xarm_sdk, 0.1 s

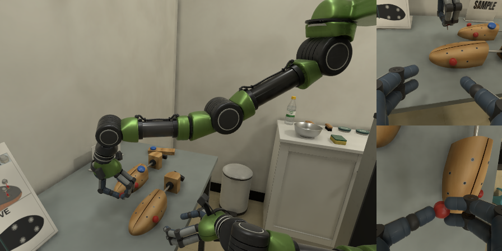R 709 -86 72, -39 1 -92, -90 20 39, 10, tips 0 -13 128, 12 15 130, -12 13 129. L 526 40 82, 78 -46 -43, -51 -86 0, 59, tips 0 39 145, 12 -37 146, -12 -37 146. Base. Camera 527 564 543, -3 -95 -32, -100 1 5
right.set_servo_cartesian([709.2, -86.4, 71.7, 157.3, -4.0, -100.5])
right.set_gripper_position(67)
right.move_thumb(0.0, -13.2, 128.4)
right.move_index(11.5, 15.1, 129.5)
right.move_middle(-11.5, 12.7, 129.3)
left.set_servo_cartesian([526.3, 40.3, 82.5, -179.6, -64.7, -30.7])
left.set_gripper_position(395)
left.move_thumb(0.0, 38.8, 145.2)
left.move_index(11.5, -36.9, 146.0)
left.move_middle(-11.5, -37.1, 146.2)
base.move(0.0, 0.0, 0.0)

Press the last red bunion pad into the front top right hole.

right.set_servo_cartesian([676.1, -53.4, 61.0, 156.1, -9.6, -94.9])
right.set_gripper_position(0)
right.move_thumb(0.0, -6.0, 124.5)
right.move_index(11.5, 7.2, 126.0)
right.move_middle(-11.5, 8.6, 127.2)
left.set_servo_cartesian([526.2, 40.6, 82.6, -179.5, -64.7, -30.9])
left.set_gripper_position(398)
left.move_thumb(0.0, 39.0, 145.3)
left.move_index(11.5, -36.8, 146.0)
left.move_middle(-11.5, -36.7, 146.3)
base.move(0.1, 0.0, 0.0)
